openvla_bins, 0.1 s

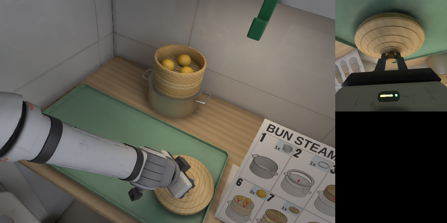R 49 183 642, 41 32 85, -57 -65 51, 29. Camera 1432, 13 -69 -72

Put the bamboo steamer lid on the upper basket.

128 126 126 128 128 128 46
